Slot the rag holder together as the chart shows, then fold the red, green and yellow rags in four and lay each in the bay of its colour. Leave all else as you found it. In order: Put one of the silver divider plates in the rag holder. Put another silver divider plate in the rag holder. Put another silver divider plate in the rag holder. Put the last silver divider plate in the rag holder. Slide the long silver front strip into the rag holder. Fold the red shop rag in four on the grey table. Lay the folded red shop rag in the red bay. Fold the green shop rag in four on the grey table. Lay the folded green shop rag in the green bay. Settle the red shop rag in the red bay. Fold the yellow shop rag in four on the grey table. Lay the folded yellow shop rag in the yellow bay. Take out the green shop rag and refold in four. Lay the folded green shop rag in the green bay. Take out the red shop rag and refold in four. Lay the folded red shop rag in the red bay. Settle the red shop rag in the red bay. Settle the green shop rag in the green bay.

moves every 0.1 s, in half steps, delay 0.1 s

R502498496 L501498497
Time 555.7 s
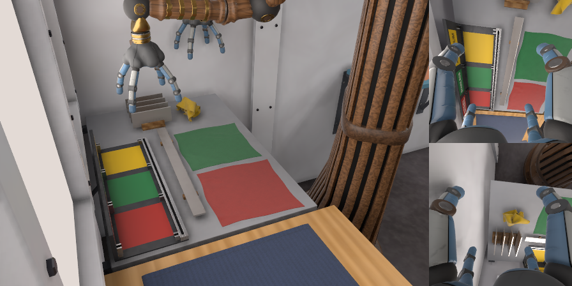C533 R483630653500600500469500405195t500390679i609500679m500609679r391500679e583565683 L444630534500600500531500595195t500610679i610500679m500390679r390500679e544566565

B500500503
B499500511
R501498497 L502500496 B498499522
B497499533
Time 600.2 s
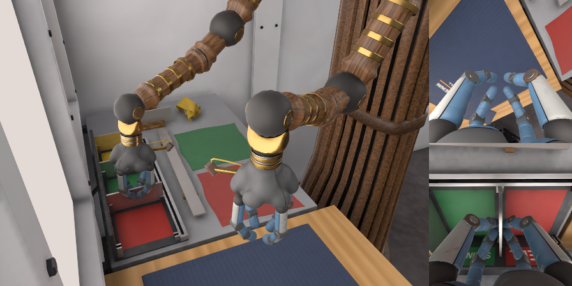C533 R438681468493600497459495409021t500479678i520501678m501520678r481499677e512578542 L525644391500600500452500588028t500524679i523500679m500477678r477500678e587602471

Ri502500501
hold
hold
R502488503
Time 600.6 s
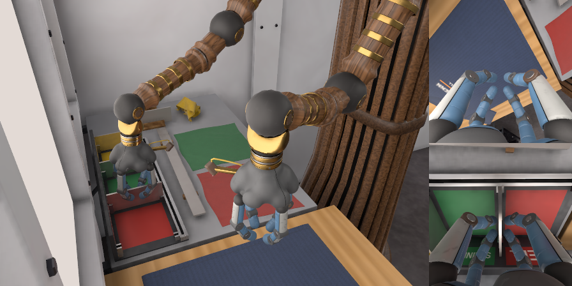C533 R438681468493600497459495409028t500476678i524500679m500524678r476500679e512578542 L525644391500600500452500588028t500524679i523500679m500477678r477500678e587602471

R502474503
R503452508
R502430518499500503500
R500436546499500506500
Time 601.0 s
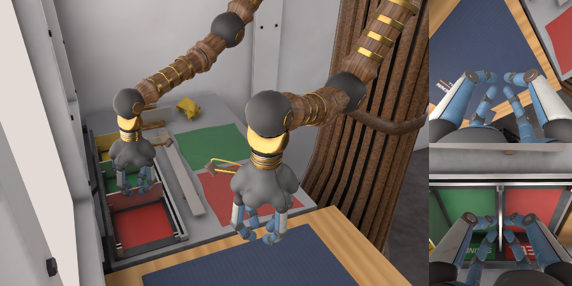C533 R438673468492600497459494409028t500476678i524500679m500524678r476500679e514583548 L525645391500600500452500588028t500524679i523500679m500477678r477500678e587602471

R501460579497500509500
R501482601495500511500
R501494611496500512500
R497500613497500514500
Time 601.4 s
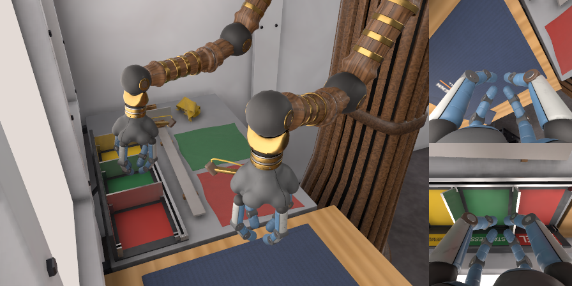C533 R438665486485599494459488409028t500476678i524500679m500524678r476500679e525597566 L525644391500600500452500588028t500524679i523500679m500477678r477500678e587602471

R499502612497500514500
R499500612496500512500
R499500612496500512500
R499500612497502514500
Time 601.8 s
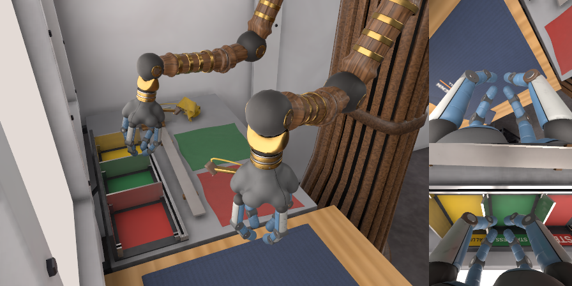C533 R437665510475596490461481410028t500476678i524500679m500524678r476500679e541606579 L525644391500600500452500588028t500524679i523500679m500477678r477500678e587602471

R501500611496502515500
R500500614496500515500
R499500612497500514500
R499500612497502514500
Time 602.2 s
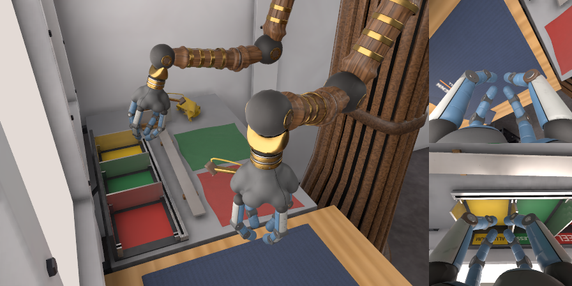C533 R436665534465593486464473411028t500476678i524500679m500524678r476500679e557611587 L525644391500600500452500588028t500524679i523500679m500477678r477500678e587602471

R501500611496502515500
R500500609496500515500
R500498609497500514500
R500498609496502512500
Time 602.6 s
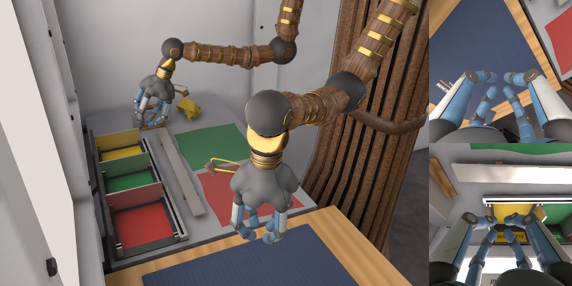C533 R435665558456588483467467412028t500476678i524500679m500524678r476500679e569613590 L525644391500600500452500588028t500524679i523500679m500477678r477500678e587602471

R501500608495502513500
R501500608496500515500
R500498609496500515500
R501508597496502512500
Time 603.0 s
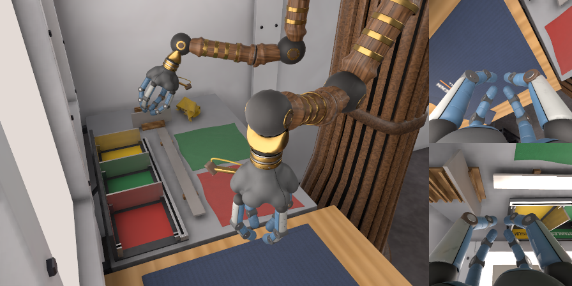C533 R434665581447583480470460413028t500476678i524500679m500524678r476500679e576613591 L525644391500600500452500588028t500524679i523500679m500477678r477500678e587602471

R500524575497502509500
R502534545499500506500
R502532521499500503500
R503520505
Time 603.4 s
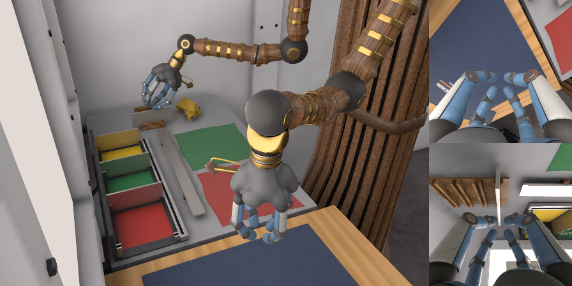C533 R434670595443579478472456414028t500476678i524500679m500524678r476500679e577613592 L525644391500600500452500588028t500524679i523500679m500477678r477500678e587602471

hold
hold
R502498499
hold
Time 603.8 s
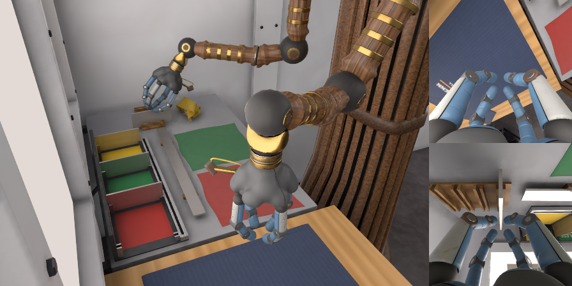C533 R434672596443579478472456414028t500476678i524500679m500524678r476500679e577613592 L525644391500600500452500588028t500524679i523500679m500477678r477500678e587602471

R500504500
R500512500
R499522498
R502532499
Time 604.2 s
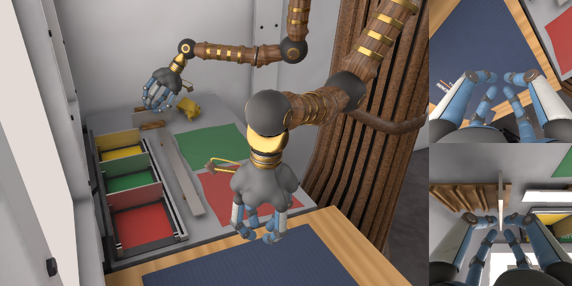C533 R433674596443579478472456414028t500476678i524500679m500524678r476500679e576613592 L525644391500600500452500588028t500524679i523500679m500477678r477500678e587602471

R503532501
R503524501
R502514499
hold
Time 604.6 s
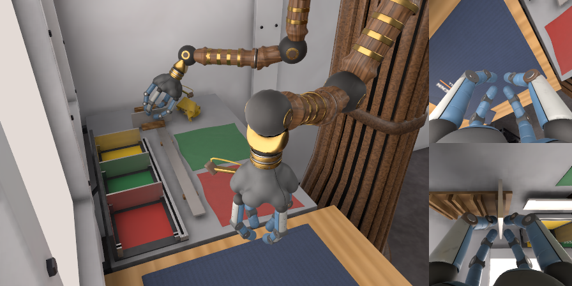C533 R433681595443579478472456414028t500476678i524500679m500524678r476500679e576613592 L525644391500600500452500588028t500524679i523500679m500477678r477500678e587602471

R501498502
Rt500503501i496500500m500498501r503500500
Rt500504501i495500500m500496501r505500500
Rt500505500i494500500m500495500r505500500
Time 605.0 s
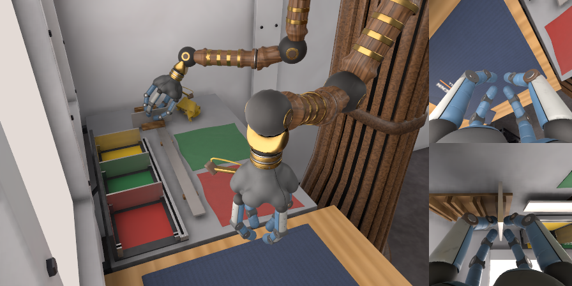C533 R433681595443579478472456414024t500479679i521500679m500523679r478500679e576613592 L525644391500600500452500588028t500524679i523500679m500477678r477500678e587602471

Rt500506500i494500500m500494500r506500500
Rt500506500i494500500m500494500r506500500
Rt500505500i494500500m500494500r506500500
Rt500501499i498499499m500494499r506500499
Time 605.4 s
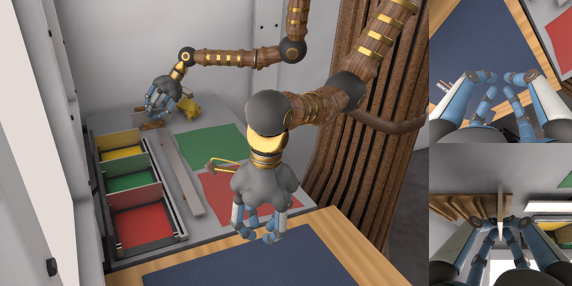C533 R433681595443579479472456414013t500484680i516501680m500517680r484500680e576613592 L525644391500600500452500588028t500524679i523500679m500477678r477500678e587602471

Rt500506497i492499495m500492496r507500496
Rt500513492i481499488m499482489r517500489
Rt500520488i472499482m499474482r526501482
Rt500520487i471498480m498473481r526502482
Rt500519488i472497481
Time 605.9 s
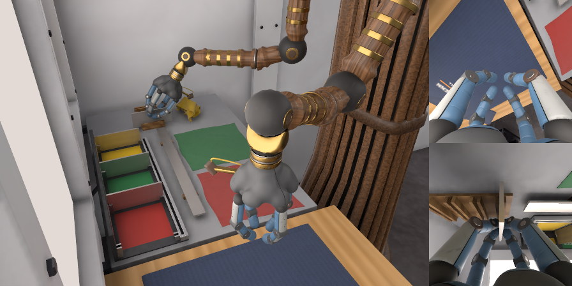C533 R433681595443579479472456414006t500487678i513502678m501513678r488498677e576613592 L525644391500600500452500588028t500524679i523500679m500477678r477500678e587602471

Rr523503484
Rr523504484
Ri473496481
hold
R503494501
R503484501i473495481m497474482r523505484
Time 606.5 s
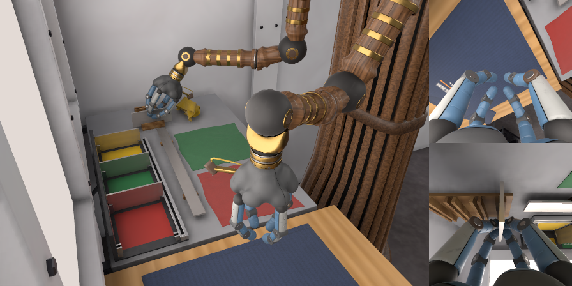C533 R433681595443579478472456414006t500487678i513502678m501513678r488498677e576613592 L525644391500600500452500588028t500524679i523500679m500477678r477500678e587602471

R503468501
R502442499
R503420493i473494481
R506412477
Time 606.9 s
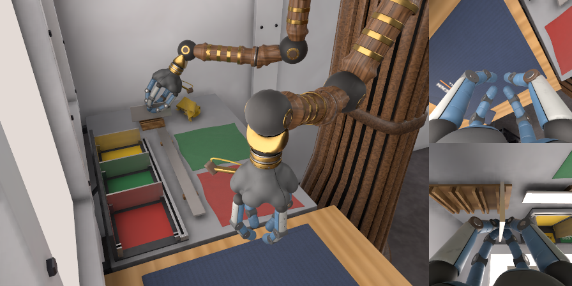C533 R433670595442579479472457414006t500487678i513502678m501513678r488498677e577613592 L525644391500600500452500588028t500524679i523500679m500477678r477500678e587602471

R509420453
R513448423t501519488i473493481r523506484
R516478402
R517494394
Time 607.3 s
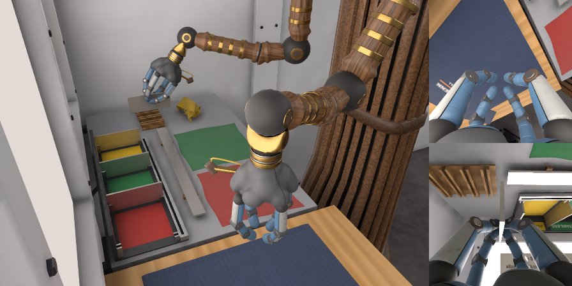C533 R436658580443579479472457414006t500487678i513502678m501513678r488498677e580613591 L525644391500600500452500588028t500524679i523500679m500477678r477500678e587602471

R517496394t501519488i473492481m496474482r523507484e511500488
R518500396
R517500397498498501500
R517498394
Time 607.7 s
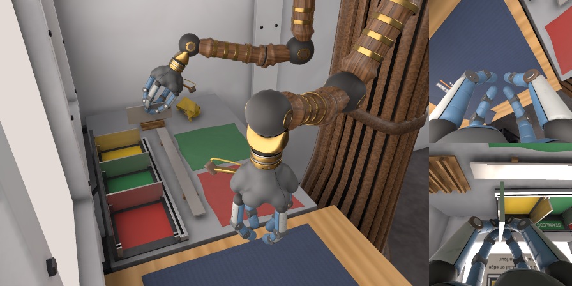C533 R439659557443579478472456414006t500487678i513502678m501513678r488498677e582613589 L525644391500600500452500588028t500524679i523500679m500477678r477500678e587602471

R518498396t501519488i473491481r523508485
R518498396
R518498396
R517498397
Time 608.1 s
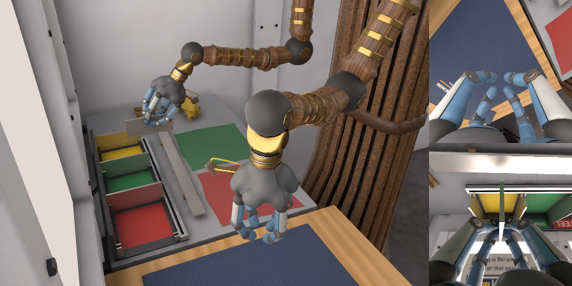C533 R443659533443579478473456414006t500487678i513502678m501513678r488499677e579613588 L525644391500600500452500588028t500524679i523500679m500477678r477500678e587602471

R517498397t501519488i473490481r522509485
R517498397
R517498397
R518498398
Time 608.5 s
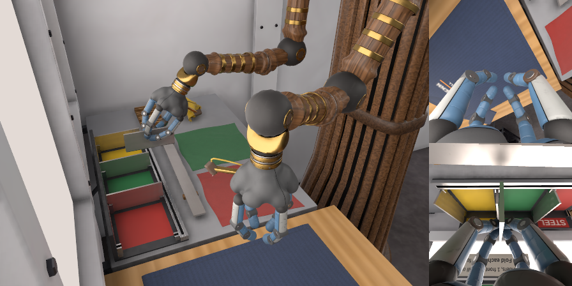C533 R446659510442579478473456414006t500487678i513502678m501513678r488499677e571613586 L525644391500600500452500588028t500524679i523500679m500477678r477500678e587602471

R518498398t501519488i473489481m495474482r522510485
R517496397t501519488
R517496397t501519488i473488481
R517498397t501519488
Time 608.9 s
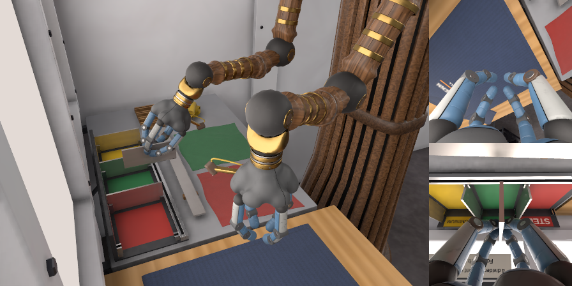C533 R449659487442579479473456414006t500487678i513502678m501513678r488499677e559611581 L525644391500600500452500588028t500524679i523500679m500477678r477500678e587602471

R518498398t501519488e424480460
R519496397t502519488r522511485
R516498399t502519488i473487481
R518498396t502519488
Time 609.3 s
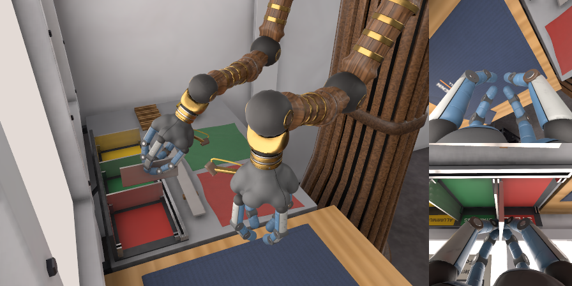C533 R453660464442579479473456414006t500487678i513502678m501513678r488499677e544606571 L525644391500600500452500588028t500524679i523500679m500477678r477500678e587602471

R518496398t502519488m494474482
R518496398t502519488
R516498402t502519488r522512485
R509508414t502519488
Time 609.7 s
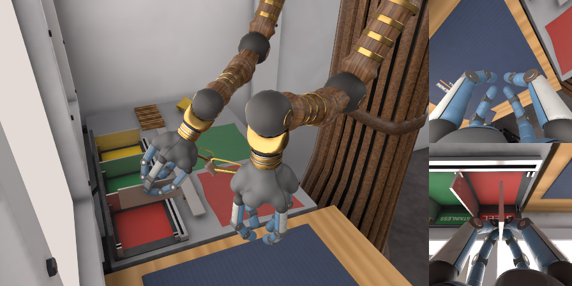C533 R456660441442578479472456414006t500487678i513501678m501513678r488499677e534598554 L525645391500600500452500588028t500524679i523500679m500477678r477500678e587602471

R505516433t502519488i473486481
R503510466t502519488
Rt502519488
Rt502519488
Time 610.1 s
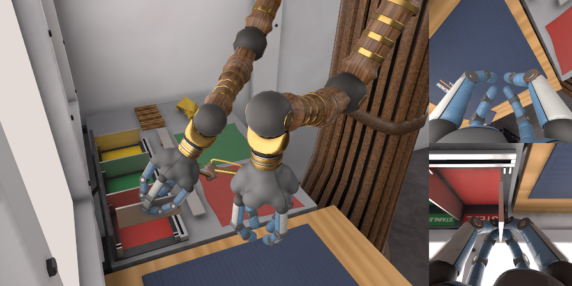C533 R457663431442579479473456414006t500487678i513501678m501513678r488499677e531592545 L525645391500600500452500588028t500524679i523500679m500477678r477500678e587602471

Rt502519488
Rt502519488i473485481r522513485
Rt502519488m493474482
R498500501t502519488
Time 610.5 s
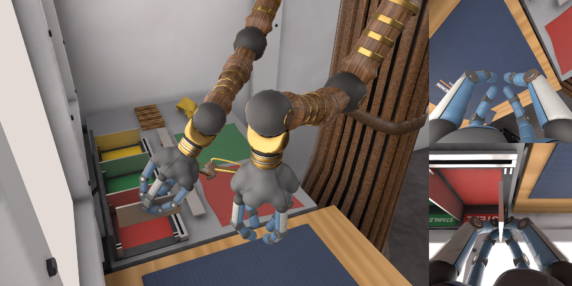C533 R457663432442579478473456414006t500487678i513501678m501513678r488499677e531592545 L525644391500600500452500588028t500524679i523500679m500477678r477500678e587602471

Rt502519488
Rt502519487i473485480
Rt502519487
Rt502519487r522514485
Rt502519487
R497510492t502519487
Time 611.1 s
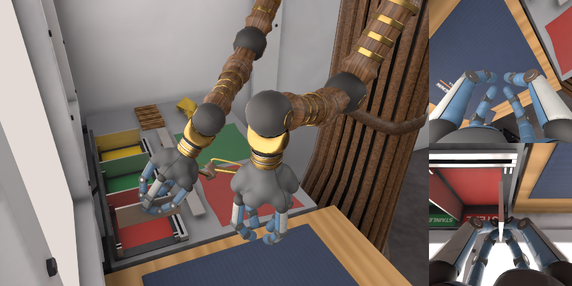C533 R457663432442579478473456414006t500487678i513501678m501513678r488499677e531592545 L525644391500600500452500588028t500524679i523500679m500477678r477500678e587602471

R493530476t502519487
R491536472t502519487r521514485
R495528482t503519487
R500516493t503519488m492474481
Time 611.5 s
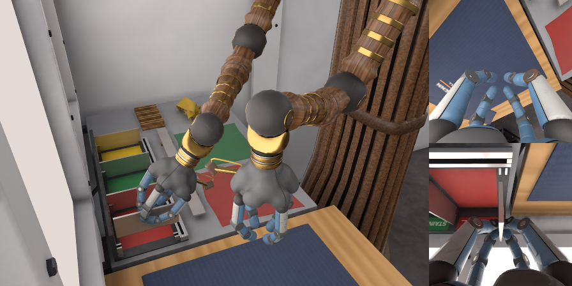C533 R455670427442579478473456414006t500487678i513501678m501513678r488499677e529587537 L525645391500600500452500588028t500524679i523500679m500477678r477500678e587602471

Rt503519488
R502496503t503519487r521515485
Rt503519487
Rt503519487
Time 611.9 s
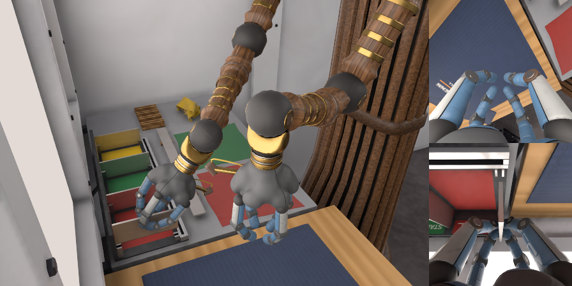C533 R454671426442579478473456414006t500487678i513501678m501513678r488499677e529586536 L525644391500600500452500588028t500524679i523500679m500477678r477500678e587602471

Rt503519488m492474482
Rt503519488
R502496503t503519487
Rt503519487
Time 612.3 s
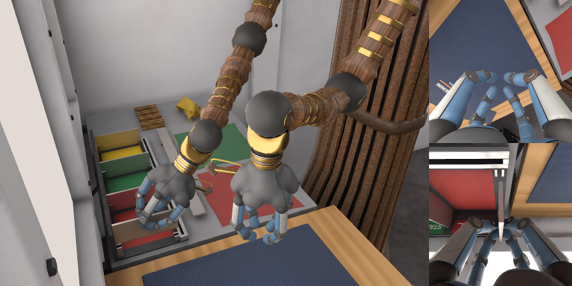C533 R454671426442579478473456414006t500487678i513501678m501513678r488499677e529586536 L525645391500600500452500588028t500524679i523500679m500477678r477500678e587602471

R502496503t503519487
Rt503519487
Rt503519487
R502498503t503519487m491474481
R502504506499502503500t503519488
R503510508498500504500t503519488
R503516508t503519487
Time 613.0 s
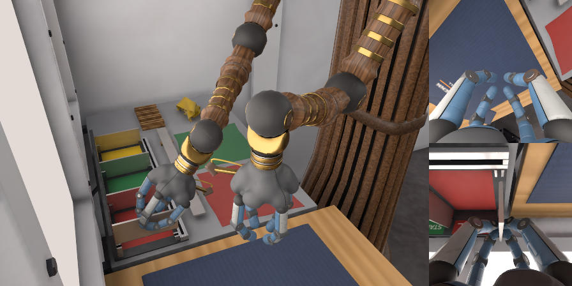C533 R455672426441578478473456415006t500487678i513501678m501513678r488499677e530587536 L525645391500600500452500588028t500524679i523500679m500477678r477500678e587602471

R502520506498500501500t503519487
R502522503t503519487
R502522503t503519487
R499520503t503519487
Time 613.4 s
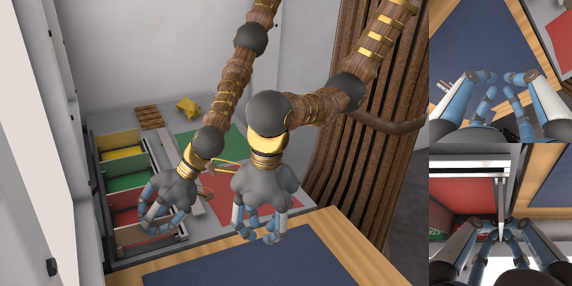C533 R455677426441577477473455415006t500487678i513501678m501513678r488499677e531585534 L525644391500600500452500588028t500524679i523500679m500477678r477500678e587602471

R499516503501500497500t503519487
R499512503502500496500t503519488
R499508503501500494500t503519488m490474481
R501502502t504519488
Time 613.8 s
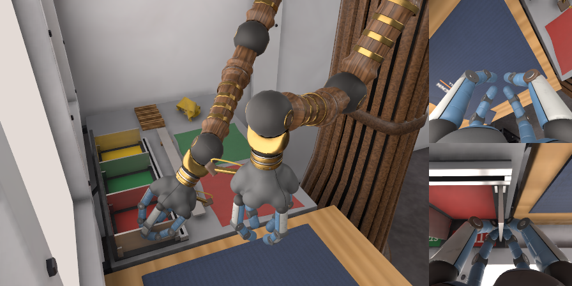C533 R454682426442579478473456414006t500487678i513501678m501513678r488499677e530582530 L525645391500600500452500588028t500524679i523500679m500477678r477500678e587602471

Rt504520487
R503496505t504520487
Rt504520487
Rt502514492i480490487m495481488r516509490 L502498503500502500500t500503500i504500500m500495500r495500500
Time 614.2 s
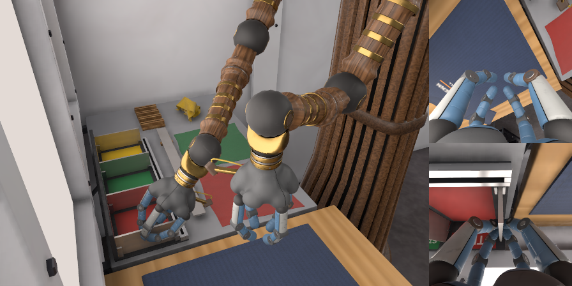C533 R454682426443579478472456414006t500487678i513501678m501513678r488499677e530582530 L525644391500600500452500588028t500524679i523500679m500477678r477500678e587602471

Rt501504498i494496497m498494497r505503498 L501500504500506500500t500509500i510500500m500490500r490500500
Rt500499500i501500500m500501500r499500500 L498502508500514500500t500514500i515500500m500485500r485500500
Rt500499500i501500500m500501500r499500500 L497502514500524500500t500517500i518500500m500482500r482500500
R501496504t500498499i501499499m499502499r498501499 L497504517500532500500t500518500i519500500m500481500r481500500
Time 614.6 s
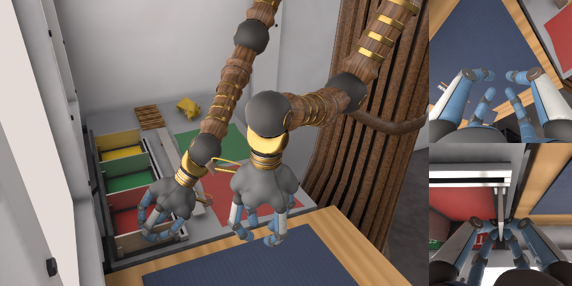C533 R454682426443579478472456414010t500485678i514502679m502515678r487498678e530582530 L525645392500600500459500591049t500535679i534500678m500466678r466500678e588602471

R503486505t500498499i502499499m499502499r497501499 L495506518498536501500t500514500i515500500m500485500r485500500
R506468505t500494499i507499499m498506499r493501500 L495506518498536501500
R508442509t500490500i511498500m498510500r488502501 L496504519500536500500
R509426520502500499500t500491501m499509501r490501502 L496506519500536500500
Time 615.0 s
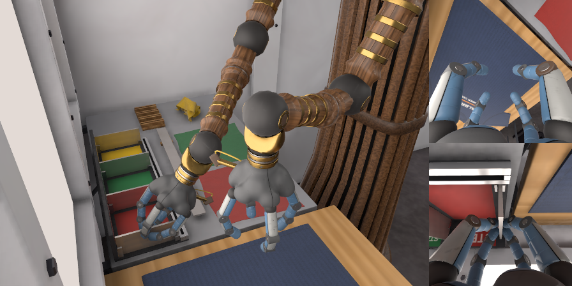C533 R455677426443579478472456414018t500481677i518501677m501518677r483499677e530586535 L524647395500600499485501599083t500551679i551500678m500449678r449500678e591604471

R511430548502500496500t500496501i505499501m499505501r494501501 L495506521500536500500
R511444573503500493500i501500501m500502501r498500501 L493506522500536500500
R507464595504502492500e511542577 L490506524501536502500
R503482604506502491500 L488508528501536502500
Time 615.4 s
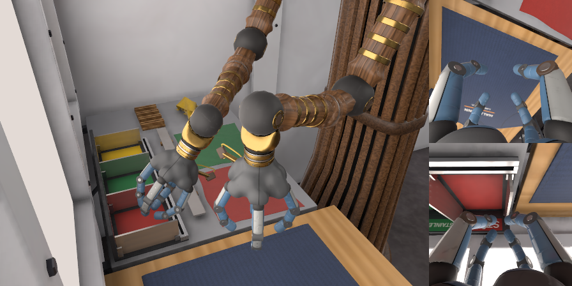C533 R457664438447582479471459414031t500475679i526500679m500525678r475500679e533596552 L522649399500600500513500599084t500552679i552500678m500448678r448500678e593605472

R506492608505500489500 L485512532500536500500
R506492608505500489500 L483512536500538500500
R505490610505502489500 L481512540500538500500
R505490610505502489500 L477514545498536501500
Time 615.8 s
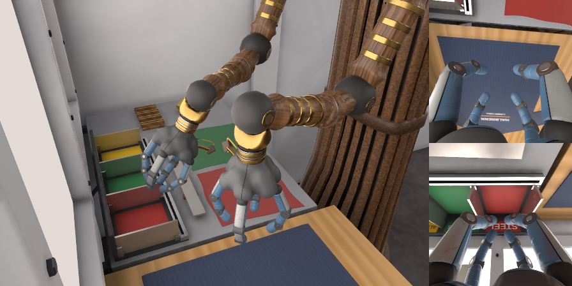C533 R458661461453586481468464413031t500475679i525500679m500526679r474500679e541605568 L519651406500600500541500591084t500552679i552500678m500448678r448500678e595605473

R504490609505502489500 L475516549500536500500
R504492609507500488500 L476516550500536500500
R506492608507500488500 L473516550501536502500
R506492608507502488500 L473516550501536502500
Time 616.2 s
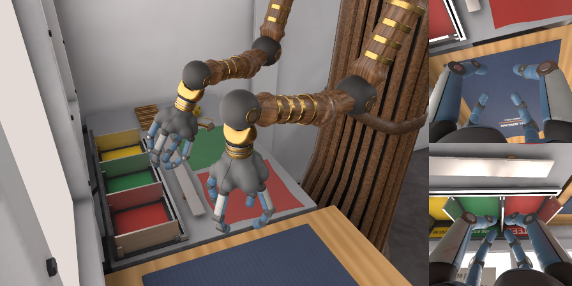C533 R460659484461591484465469411031t500475679i525500679m500526679r474500679e552610578 L513655416500600499565500576084t500552679i552500678m500448678r448500678e597606475

R507492609508502490500 L473514550501538502500
R507492609507500488500 L475516549500536500500
R506490608507500488500 L473516550500536500500
R505490606507502488500 L473516550501536502500
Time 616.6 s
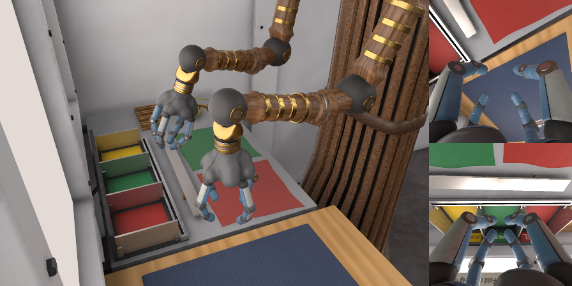C533 R461657507468594487463475411031t500475679i525500679m500526679r474500679e562612584 L506659427500600500583500555084t500552679i552500678m500448678r448500678e596606477

R506492598505502489500 L473516550501538502500
R505494586504500492500 L473516550500538500500
R504496563505500494500 L473516550500536500500
R503496539504500495500 L475516549501536502500
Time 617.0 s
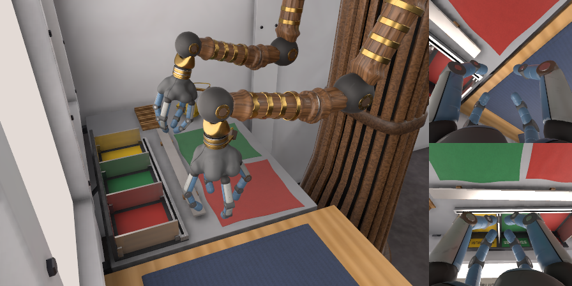C533 R462655527474596489461480410031t500475679i525500679m500526679r474500679e567613586 L500663438500600500596500529084t500552679i552500678m500448678r448500678e595606479

R501498519 L475516549501536502500
L475516549501536502500
L475516549500536500500
R504498499 L475516549498538501500
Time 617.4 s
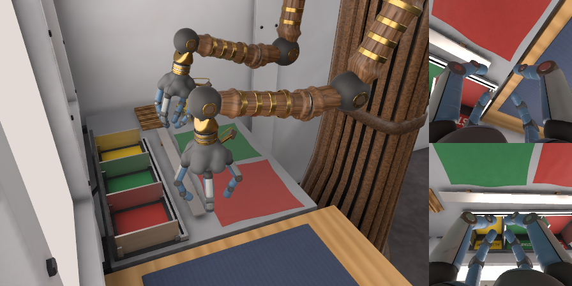C533 R462655531476597490461481410031t500475679i525500679m500526679r474500679e567613587 L494667448500600500600500501084t500552679i552500678m500448678r448500678e592605480

L475516549501538502500e482494512
L475514549501536502500
L473516550501536502500
L476522546500534500500
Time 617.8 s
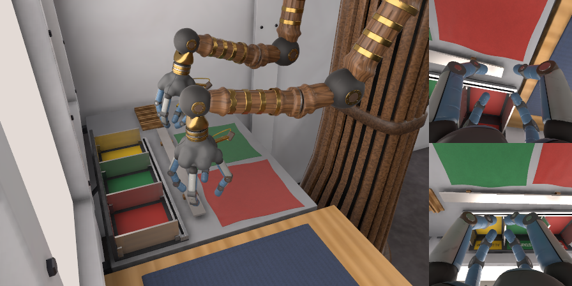C533 R462655531476597491461481410031t500475679i525500679m500526679r474500679e567613587 L487671459500600500596500473084t500552679i552500678m500448678r448500678e589604482

L482538534501526502500
L489550522501518502500
L497546509
L501532502
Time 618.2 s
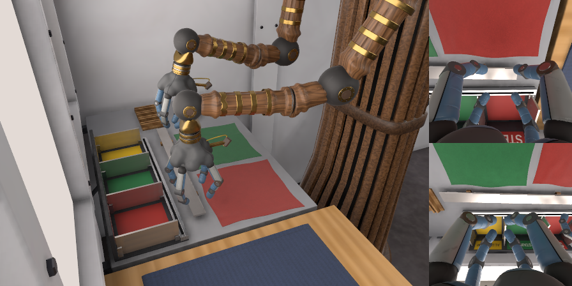C533 R462655531476597491461481410031t500475679i525500679m500526679r474500679e567613586 L483680466501600500590500456084t500552679i552500678m500448678r448500678e586602483

L504516499
hold
hold
hold
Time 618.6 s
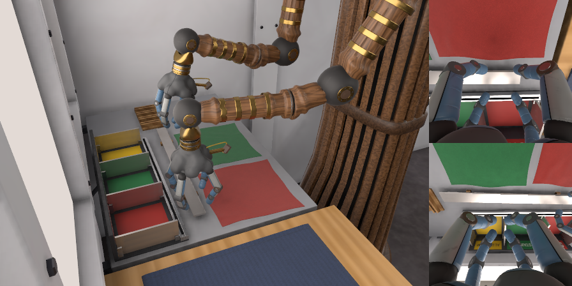C533 R462655531476597491461481410031t500475679i525500679m500526679r474500679e567613587 L483683466500600500590500456084t500552679i552500678m500448678r448500678e586603483

hold
hold
R502498499
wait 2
R502498499 L504508499
L506518501
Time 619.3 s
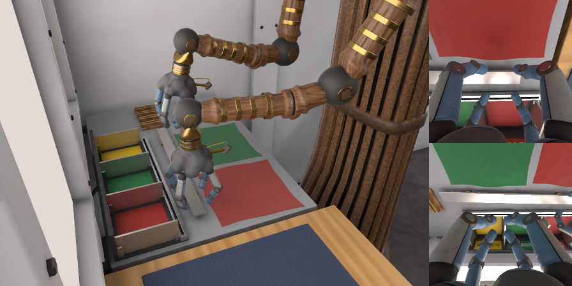C533 R462655531476597491461481410031t500475679i525500679m500526679r474500679e567613586 L483684466500600500590500456084t500552679i552500678m500448678r448500678e586603483

L506528501
L504532499
L502530499
L502522499
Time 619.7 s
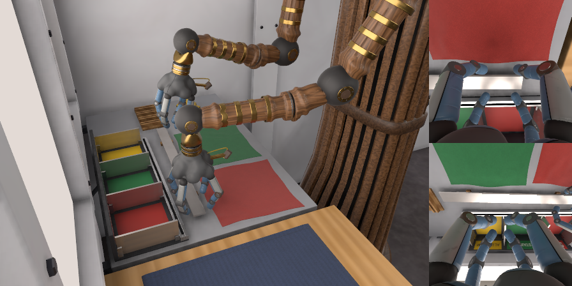C533 R462655531476597491461481410031t500475679i525500679m500526679r474500679e567613586 L484690466500600501590500456084t500552679i552500678m500448678r448500678e585602483

L503510501
hold
Lt500495501i495500501m500504501r504500501
Lt500489501i490500501m500510501r510500501
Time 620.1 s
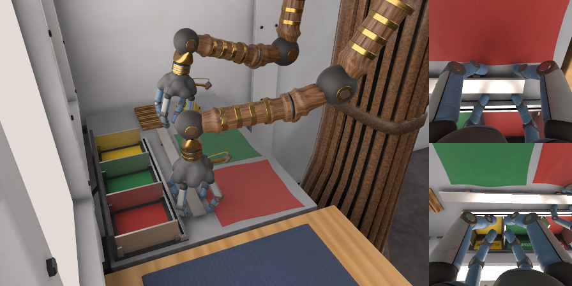C533 R462655531476597491461481410031t500475679i525500679m500526679r474500679e567613586 L484692466500600500590500456083t500552679i551500678m500449678r449500678e585602483

Lt500488500i489500500m500511500r511500500
Lt500486500i487500500m500513500r512500500
Lt500486500i487500500m500513500r512500500
Lt500497500i488500500m500501500r504500500
